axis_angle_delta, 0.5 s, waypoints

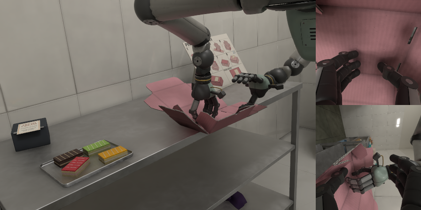R 392 -60 902, 6 100 -7, 0 7 100, 89, tips 0 -54 145, 23 53 147, 0 53 147, -23 53 147. L 502 36 821, 13 -6 -99, 5 100 -6, 35, tips 0 29 143, 23 -29 145, 0 -24 146, -23 -25 146. Base. Camera -222 851 1214, 74 -61 -29, -66 -75 -10

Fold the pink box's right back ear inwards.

right position: 2.3 -6.7 0.9; rotation: -0.78 -0.54 -0.30 8.5; gripper: 9.0; thumb: 0.0 -0.1 0.0; index: 0.0 0.1 0.0; middle: 0.0 0.1 0.0; ring: 0.0 0.0 0.0
left position: -0.1 0.0 -1.2; rotation: -0.96 -0.05 -0.27 0.6; gripper: 2.1; thumb: 0.0 -0.5 0.0; index: 0.0 0.5 0.0; middle: 0.0 0.0 0.0; ring: 0.0 0.1 0.0
base: 0.0 0.0 0.0
